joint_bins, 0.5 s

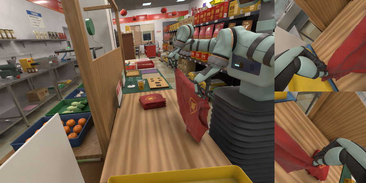R joints 84 58 -50 122 123 -127 123, 416 -123 1150, -20 0 -98, 98 0 -20, 0, tips 14 35 106, 19 45 106, 3 43 106. L joints 65 73 -39 129 114 -116 105, 410 217 1107, -20 0 -98, -98 0 20, 0, tips 13 -30 106, 19 -42 105, 3 -43 106. Torso joints 298. Base. Camera 664 670 1333, 0 -93 -37, -99 4 -10

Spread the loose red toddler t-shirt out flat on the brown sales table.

107 115 133 112 91 135 105 0 128 128 128 128 128 128 128 128 128 114 111 129 110 95 137 109 0 128 128 128 128 128 128 128 128 128 128 128 128 128
